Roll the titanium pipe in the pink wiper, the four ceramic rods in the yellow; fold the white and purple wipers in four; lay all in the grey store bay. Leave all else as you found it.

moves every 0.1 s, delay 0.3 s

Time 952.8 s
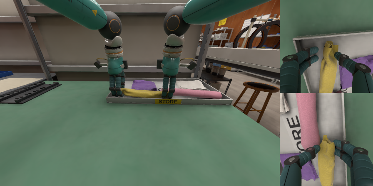C526 R529542345503598518485518403029t500477645i512523647m488522647e580463286 L479543351503598518515481597037t500528646i512474647m488474646e433459288 E500526

R499489500i500498500 L500489500
R499488500i500497500 L500488499
R500488501 L500488499
R501488501501500500500 L500488500
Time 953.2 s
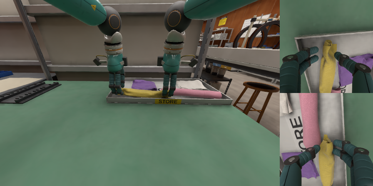C526 R529539345503598518485518403029t500477645i512525647m488522647e580460286 L479540351503598518515481597037t500528646i512474647m488474646e433457288 E500526

R501489501 L500489500501499500500
R501488502502499500500 L500488499502499500500
R501488502503499499500 L500488499502499500500
R501489502503499499500 L500488499502499500500
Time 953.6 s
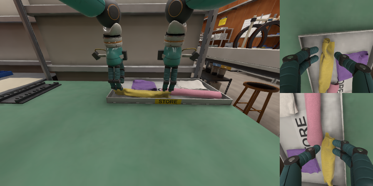C526 R529534345503598519485519403028t500477645i512522647m488522647e581458286 L479535351503598519515481597037t500528646i512474647m488474646e432454288 E500526

R502490502502499500500 L500489499503499500500
R503489503502499500500 L500488499503499499500
R503489504502498500500 L500488499502499499500
R502489504502498500500 L499488499502499500500
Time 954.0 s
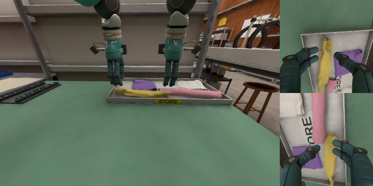C526 R529529346503597522487523403028t500477645i512522647m488522647e582455285 L479530351503597522513478597037t500528646i512474647m488474646e431450287 E500526

R503490504503499499500 L500488499502499500500
R503492503 L500491499502499500500
R502495502501500500500 L500494499
hold
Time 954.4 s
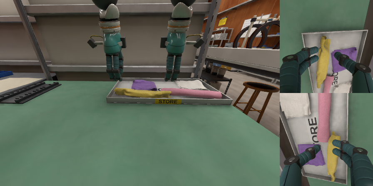C526 R530524348503597526489526404028t500477645i512522647m488522647e584453284 L479524350503597526511474596037t500528646i512474647m488474646e429446285 E500526

hold
R500500500
hold
hold
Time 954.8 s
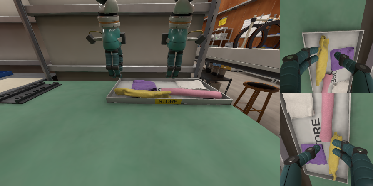C526 R531522348503596527490527404028t500477645i512522647m488522647e584451284 L479522350503596527511473596037t500528646i512474647m488474646e428444285 E500526

R501499497500499500500t500492500i500508500m500508500 L499499497500499500500t500508500i500492500m500492500e499494498
R503498494t500483500i500517500m500517500e505494497 L498498493t500517500i500483500m500483500
R504497491500499500500t500476500i500524500m500524500 L496496490500499500500t500524500i500476500m500476500
R505495489500499500500t500473500i500527500m500527500 L495495488500498500500t500527500i500473500m500473500
R505497488500498500500t500473500i500528499m500528500 L495496487500498500500t500528500i500472500m500472500
R505496488500498500500t500473499i500526499m500528499 L496495487t500523500i500478500m500478500
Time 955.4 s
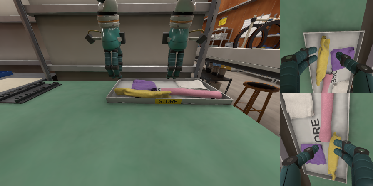C526 R532521347503596527490527404041t500470646i512528647m488528647e586450283 L479522349503596527510473596050t500534646i512467647m488467647e427442284 E500526

R505496488500498500500t500480500i500521499m500521499 L495495487500498500500t500514500i500486500
R505496487t500487499 L495496486t500507499i500492499m500491499
R505496487500498500500t500495500 L494496486500498500500t500504499
R505496488 L494496487t500502500
